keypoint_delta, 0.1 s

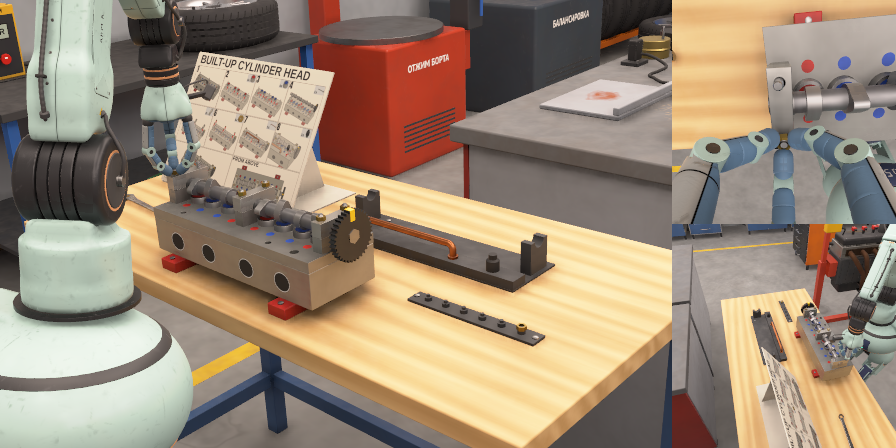R -317 489 1505, -1 100 0, 19 1 -98, 9, tips 0 -13 146, 11 6 146, -11 6 146. Base. Camera 655, -2 38 92, 100 6 0

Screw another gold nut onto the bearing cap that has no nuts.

R499500500504500491499500509t500502499i496498498m504497498 B500500500
